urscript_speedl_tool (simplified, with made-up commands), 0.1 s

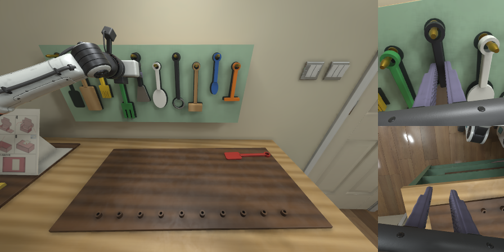R 395 307 88, 0 100 0, -96 0 27, 34. L -227 72 593, 2 24 97, 100 0 -2, 15. Base. Head 16 29. Camera 488, 0 48 88, 100 0 0

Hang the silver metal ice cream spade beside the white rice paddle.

right: speedl(in_tool([0.000, 0.000, 0.000, 0.00, 0.00, 0.00]), a=5)
right: rq_move(187)
left: speedl(in_tool([0.000, 0.000, 0.000, 0.00, 0.00, 0.00]), a=5)
left: rq_move(187)
set_base([0.000, 0.000, 0.00])
set_head([0.00, 0.00])
